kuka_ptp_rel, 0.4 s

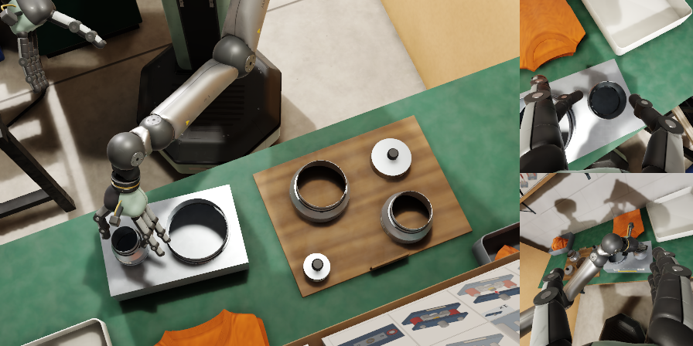R joints 88 72 -42 141 -68 4 -118, 482 -159 498, 66 57 -50, 44 -82 -36, 126, tips 0 -75 145, 23 74 147, 0 74 147, -23 74 147. L joints 47 -12 -31 67 -9 -79 122, 749 -86 186, 57 -12 -81, -19 -98 1, 69, tips 0 44 144, 23 -89 140, 0 -43 147, -23 -89 140. Torso joints 787. Base. Camera 1099 238 1642, -33 -2 -94, -3 100 -1

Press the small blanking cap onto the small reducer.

R: PTP_REL {A1 0.04, A2 -0.11, A3 -0.02, A4 -0.01, A5 -0.07, A6 -0.05, A7 0.04}
L: PTP_REL {A1 -1.47, A2 3.93, A3 3.93, A4 7.95, A5 0.93, A6 -6.07, A7 -1.35}
L: GRIP(76.3)
L: SET_thumb({thumb_x 0.0, thumb_y -0.9, thumb_z 0.2})
L: SET_index({index_x 0.0, index_y -3.1, index_z -2.3})
L: SET_middle({middle_x 0.0, middle_y 1.3, middle_z 0.1})
L: SET_ring({ring_x 0.0, ring_y -3.1, ring_z -2.3})
